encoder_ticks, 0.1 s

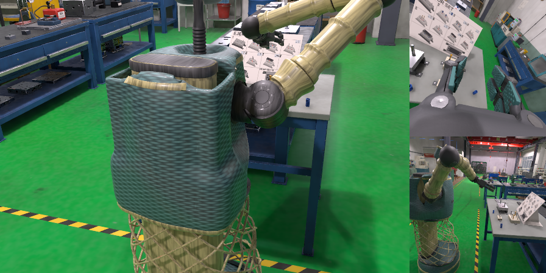R joints 139 36 66 137 57 86 94, 641 -78 327, 91 -14 -40, -3 -96 27, 56. Torso joints 551. Base. Camera -1101 -564 706, 82 39 -42, 42 -91 -3
3633,2454,2793,3606,2699,3026,3118,56,551,0,0,2048

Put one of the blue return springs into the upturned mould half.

3591,2502,2762,3588,2702,2984,3111,55,551,0,0,2048
